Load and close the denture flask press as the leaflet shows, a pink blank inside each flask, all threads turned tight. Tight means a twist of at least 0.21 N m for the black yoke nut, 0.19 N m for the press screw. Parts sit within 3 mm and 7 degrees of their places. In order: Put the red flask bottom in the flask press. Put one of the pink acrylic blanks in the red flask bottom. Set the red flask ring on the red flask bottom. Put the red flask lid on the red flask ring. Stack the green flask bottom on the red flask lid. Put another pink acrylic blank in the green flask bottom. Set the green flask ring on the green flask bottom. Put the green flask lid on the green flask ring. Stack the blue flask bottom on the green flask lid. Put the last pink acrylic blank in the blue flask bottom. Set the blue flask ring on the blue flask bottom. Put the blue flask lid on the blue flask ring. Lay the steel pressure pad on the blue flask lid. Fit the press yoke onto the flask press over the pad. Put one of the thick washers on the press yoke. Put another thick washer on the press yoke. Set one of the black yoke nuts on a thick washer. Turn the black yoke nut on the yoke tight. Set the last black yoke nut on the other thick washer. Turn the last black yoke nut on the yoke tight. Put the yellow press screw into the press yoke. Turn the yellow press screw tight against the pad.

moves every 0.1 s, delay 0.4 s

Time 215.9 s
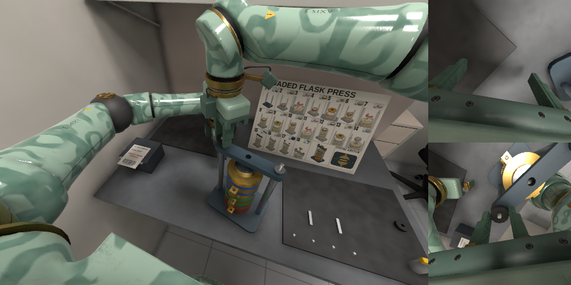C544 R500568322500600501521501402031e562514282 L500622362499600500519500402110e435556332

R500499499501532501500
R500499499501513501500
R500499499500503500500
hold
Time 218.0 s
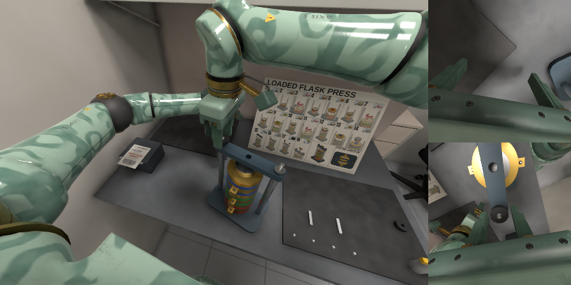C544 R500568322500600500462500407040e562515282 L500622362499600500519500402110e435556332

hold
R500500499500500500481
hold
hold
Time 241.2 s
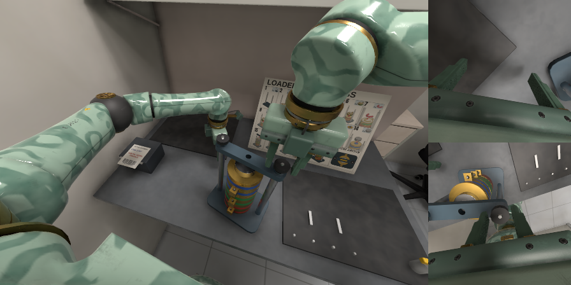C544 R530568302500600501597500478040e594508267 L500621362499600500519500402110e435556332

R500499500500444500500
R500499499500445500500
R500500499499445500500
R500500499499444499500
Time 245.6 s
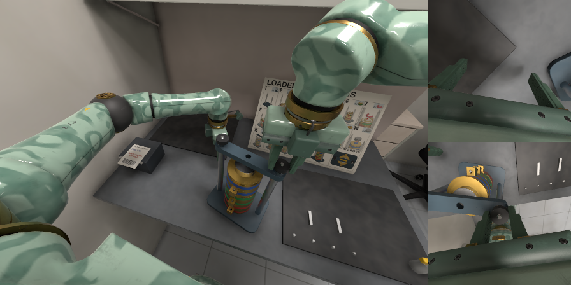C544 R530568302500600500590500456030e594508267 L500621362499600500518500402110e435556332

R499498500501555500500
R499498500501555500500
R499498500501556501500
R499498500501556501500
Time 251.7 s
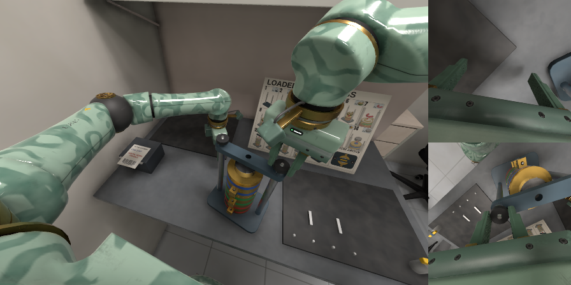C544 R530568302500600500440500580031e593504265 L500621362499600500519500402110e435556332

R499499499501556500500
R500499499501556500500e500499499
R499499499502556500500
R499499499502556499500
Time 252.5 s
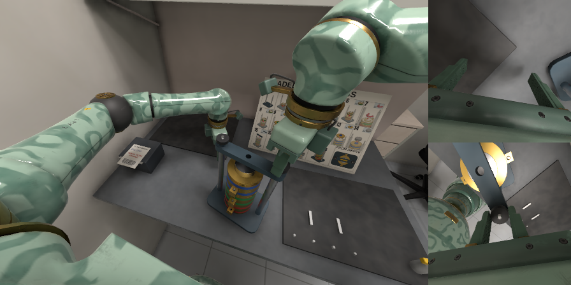C544 R530568302500600500584500554031e593506266 L500621362499600500518500402110e435556332

R499499499501556500500
R499499499501556500500
R499499499500556500500
R499499499500555500500
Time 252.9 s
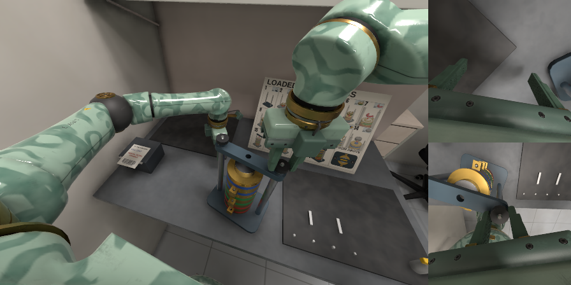C544 R530568302500600500597500476031e594507266 L500621362499600500519500402110e435556332

R499499499501556500500
R499498500501556500500
R499498500501556501500
R499498500501555501500
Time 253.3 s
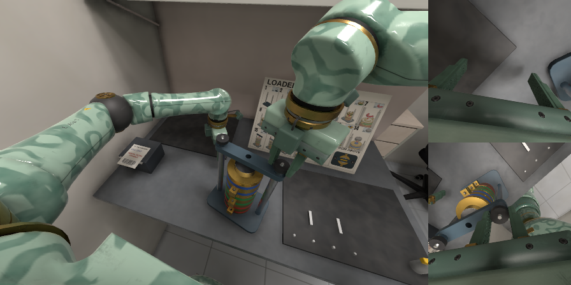C544 R530568302500600500548500412031e594509267 L500621362499600500519500402110e435556332

R499498500502555500500
R499498500502552500500
R499498500501533500500
R499498500501513500500
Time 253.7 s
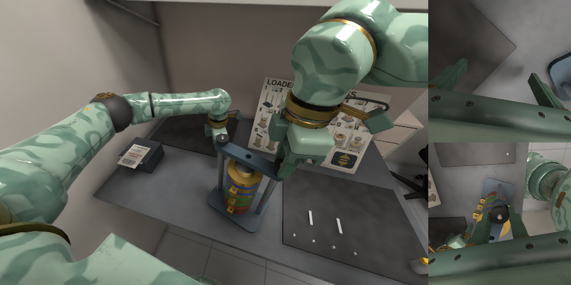C544 R530568302500600500469500405031e594511268 L500621362499600500518500402110e435556332

hold
hold
R499498500501499500510
R499498500501499500509
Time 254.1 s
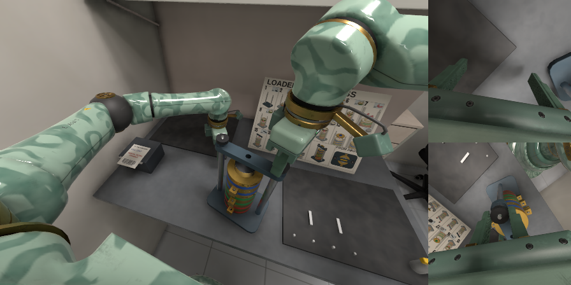C544 R530568302500600500427500432031e595513268 L500621362499600500518500402110e435556332

hold
R500500499
R500500499500496500500
R500500499499477500500
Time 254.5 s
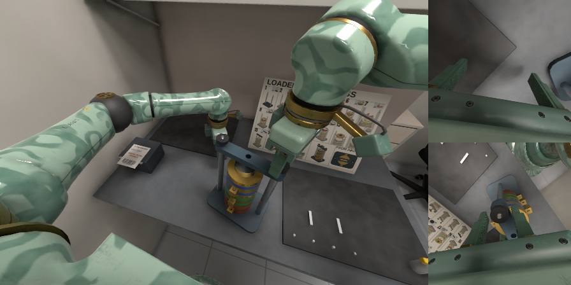C544 R530567302500600501427500432041e595513268 L500621362499600500519500402110e435556332

R500500499499457500500
R500500499500446500500
R500499499500444500500
R500499500499444500500
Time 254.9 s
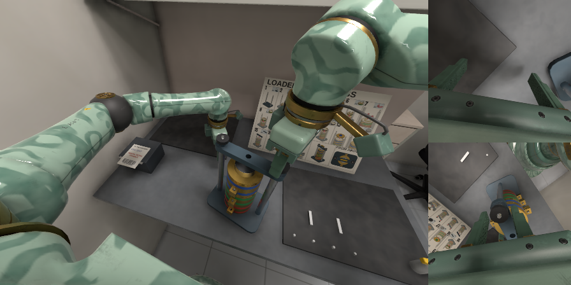C544 R530568302500600500437500422040e595512268 L500621362499600500519500402110e435556332

R500500500499445499500
R500500500500444499500
R500499499500444500500
R500499499499444500500
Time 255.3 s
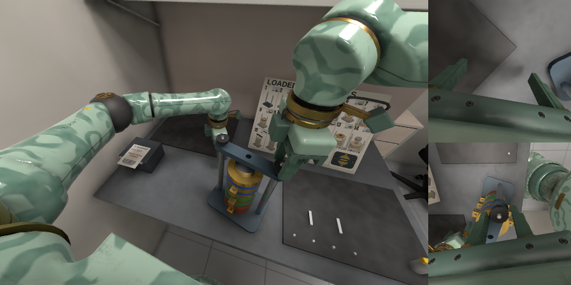C544 R530567302500600500512500401040e594510267 L500621362499600500518500402110e435556332

R500500499499444500500
R499500499500445500500
R500499500500444500500
R500499500500444500500
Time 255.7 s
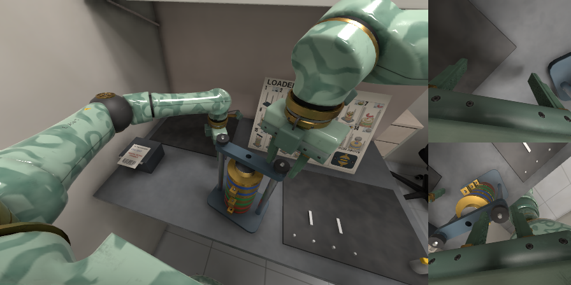C544 R530568302500600500581500442040e594508267 L500621362499600500518500402110e435556332

R500499499499444500500
R500500499499444500500
R500500500500444500500
R500499500500444500500
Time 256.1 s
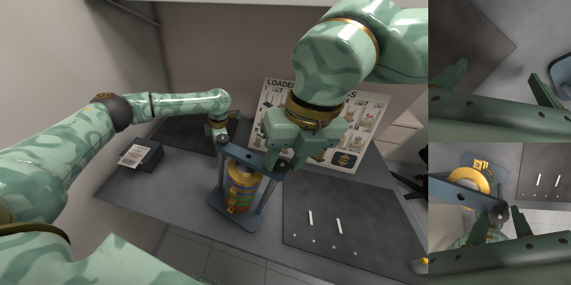C544 R530568302500600501598500520040e593506266 L500621362499600500518500402110e435556332

R500499499499445500500
R500500499499445500500
R500500499500444500500
R500499499500444500500
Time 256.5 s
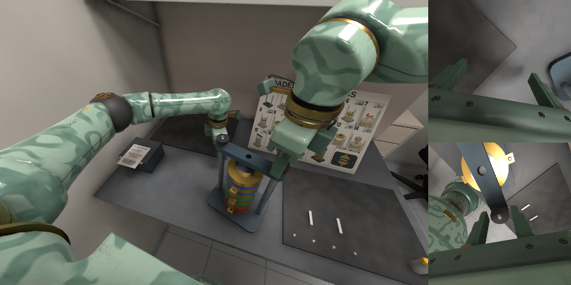C544 R530568302500600501552499585040e593505265 L500621362499600500519500402110e435556332

R500499499500444500500
R500499500499444499500
R500500500499444499500
R499500500499444500500
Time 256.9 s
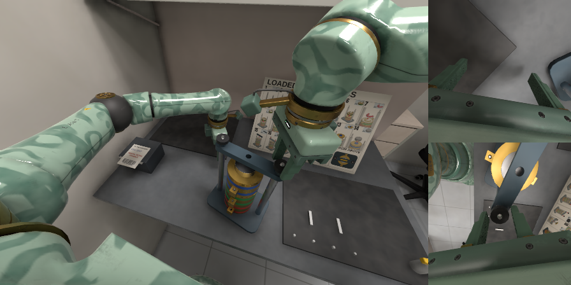C544 R530568302500600501473499596040e593504265 L500621362499600500519500402110e435556332

R499500499500444500500
R500499499500445500500
R500499499499448500500
R500499500499467500500
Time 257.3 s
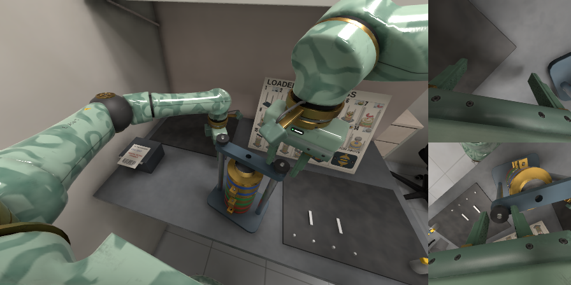C544 R530568302500600500411500546040e592503265 L500621362499600500519500402110e435556332

R500500500500488500500
hold
R500500499500500500481
hold
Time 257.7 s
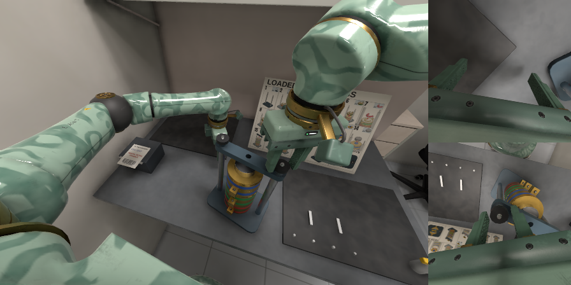C544 R530567302500600500402500479040e592503265 L500621362499600500519500402110e435556332

hold
hold
R500499499500504500500
R500499499500523500500
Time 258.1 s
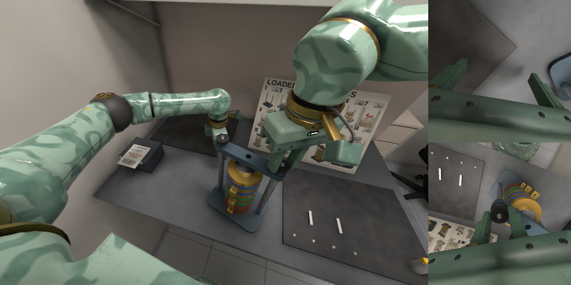C544 R530568302500600500403500477030e592503265 L500621362499600500518500402110e435556332

R500499499500543500500
R500499499501552500500
R499499499501554500500
R499499499501555500500
R499499499501555500500
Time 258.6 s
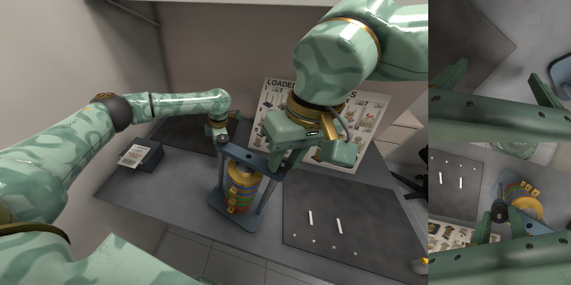C544 R530568302500600500400500500030e593503265 L500621362499600500518500402110e435556332

R499499499501555500500
R499499499501555501500
R499499499501555501500
R499499499501554501500
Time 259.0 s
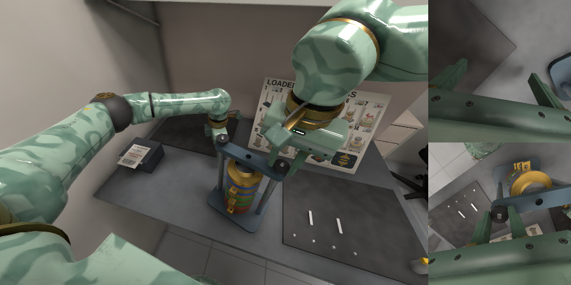C544 R530568302501600500430500572030e592504265 L500621362499600500518500402110e435556332

R499499499501555500500
R499499499501555500500e500499500
R499499499501555500500
R499499500501555500500
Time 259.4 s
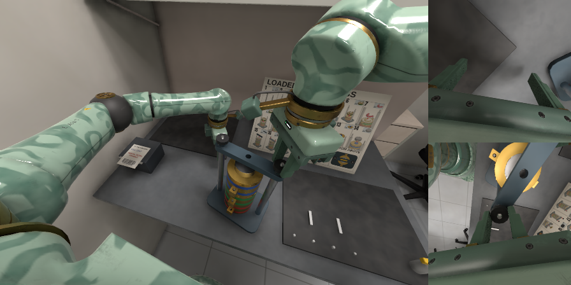C544 R530568302500600500504500600030e593505265 L500621362499600500519500402110e435556332

R499499500501555500500
R499499500501555500500
R499499500501555500500
R499499499501555500500
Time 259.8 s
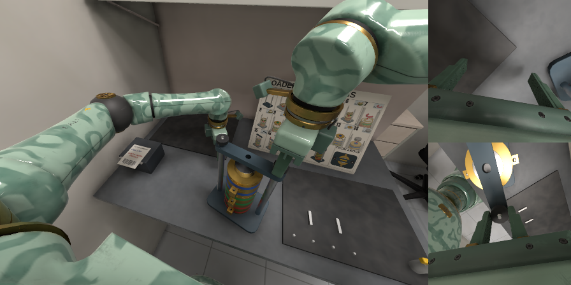C544 R530568302500600500575500567030e593506266 L500622362499600500519500402110e435556332

R499499499501555500500
R499499500500555500500
R499499500500555500500
R499499500501555500500
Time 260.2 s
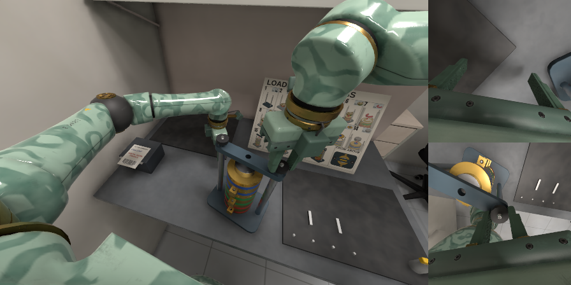C544 R530568302500600500600500492030e594507266 L500622362499600500518500402110e435556332

R499499500501555500500
R499499500501555500500
R499499500501555501500
R499499500501556501500
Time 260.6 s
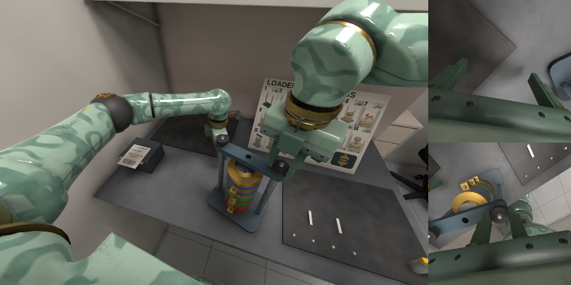C544 R530568302500600500563500422030e594509267 L500622362499600500519500402110e435556332

R500499500501556500500
R500499499501552500500
R500499499501534500500
hold
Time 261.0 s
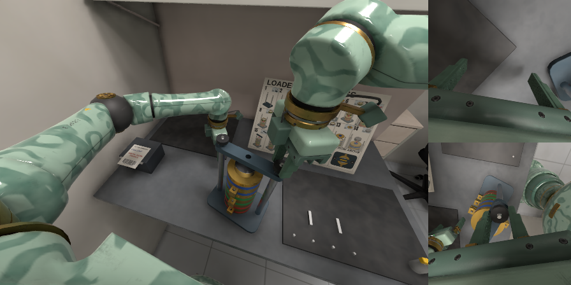C544 R530568302500600500488500401032e595512268 L500622362499600500519500402110e435556332

hold
hold
R500500499500501500512
hold
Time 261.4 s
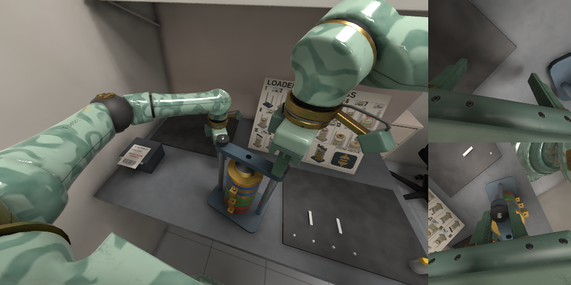C544 R530568302500600500435500424031e595513268 L500622362499600500519500402110e435556332

hold
hold
R500491500
R500478499
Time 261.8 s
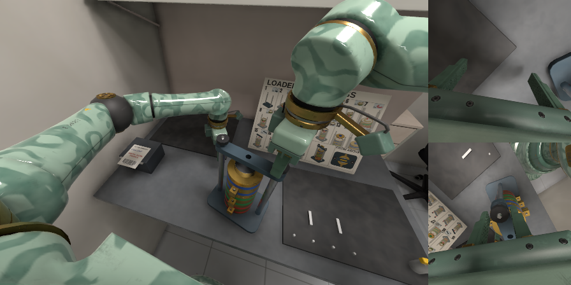C544 R530568302500600500434500425042e595513268 L500622362499600500519500402110e435556332

R505471497500497500500
R515475494500493500500
R527483491499489500530
R537490487499484500500
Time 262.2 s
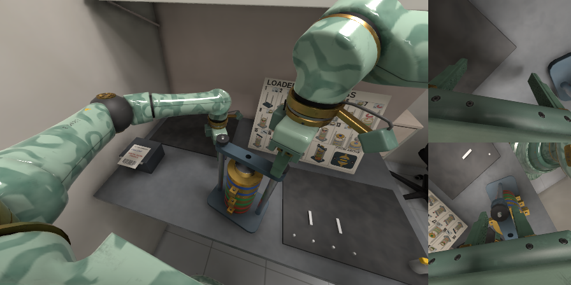C544 R530564302500600500434500425042e595511267 L500622362499600500518500402110e435556332

R542494485500481500500
R543495484500481500500
R544496484499481500500
R544496484499480500500
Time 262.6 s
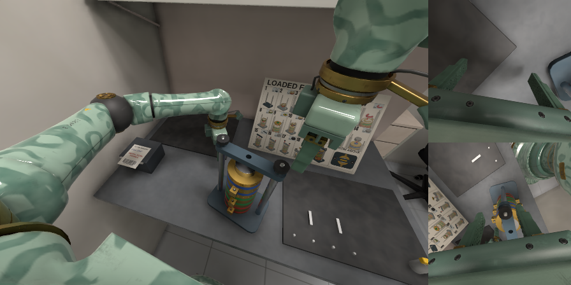C544 R541556299500600500447500415072e602507259 L500622362499600500519500402110e435556332

R544495485500480499500
R544495485500481499500
R543497485499481499500
R542500485499480500500
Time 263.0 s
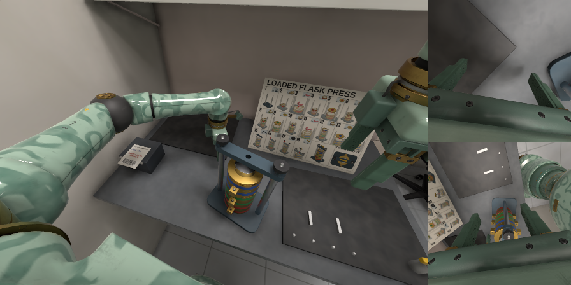C544 R560554292499600500473500404072e614508244 L500622362499600500519500402110e435556332

R540503486500480500500
R538507486500481499500
R537510487500481499500
R535514487500480499500e507510473
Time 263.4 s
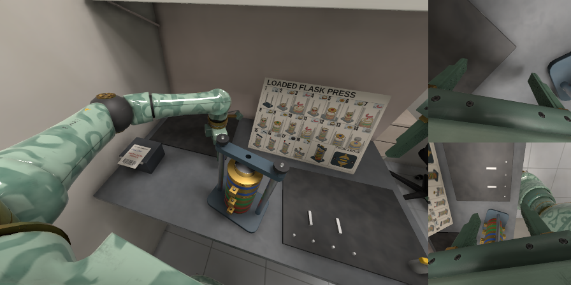C544 R578553286499600500502500400072e621510228 L500622362499600500519500402110e435556332

R533518488500480499500e506511474
R531522488500480499500
R528525489500481500500
R526529490500481500500
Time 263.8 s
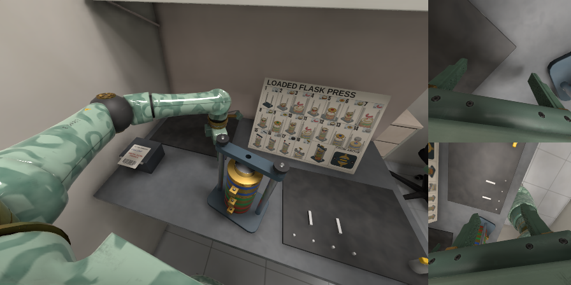C544 R594557281499600500530501405072e626514215 L500622362499600500519500402110e435556332

R525533490500480500500
R523536490500480499500
R522538491500481499500
R521539491500481500500
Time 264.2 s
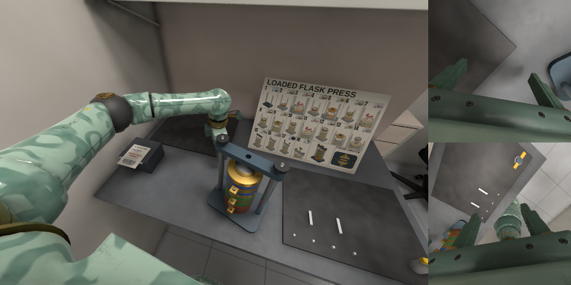C544 R607568276499600500556501417072e628521206 L500621362499600500518500402110e435556332

R521540491500480500500
R520540491501480500500
R520539491501481500500
R520538491501482500500
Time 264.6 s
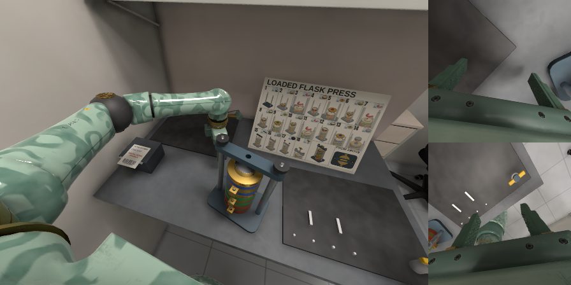C544 R617584272499600500578500437072e629529200 L500621362499600500519500402110e435556332

R516536493500486499500
R509532495500491499500
R503522498
R501509499
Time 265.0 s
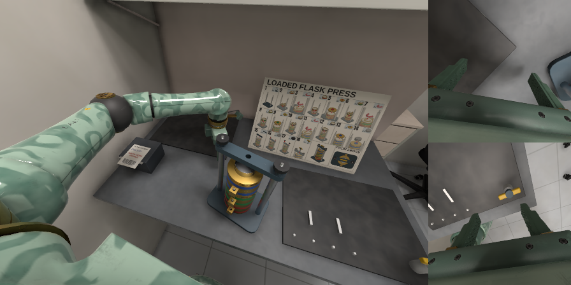C544 R626602268499600500592501461072e629535196 L500621362499600500519500402110e435556332

hold
hold
hold
R502507501500499500500
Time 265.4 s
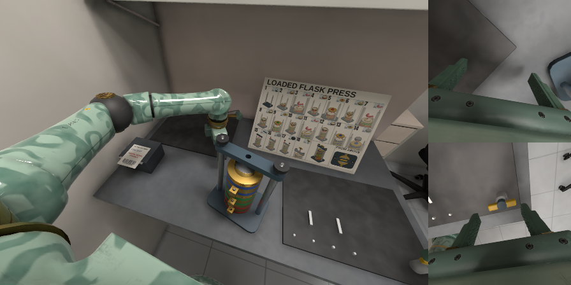C544 R628612267500600500595500469072e629537197 L500621362499600500519500402110e435556332

R504515501
R503518501
R501516500
R499512499
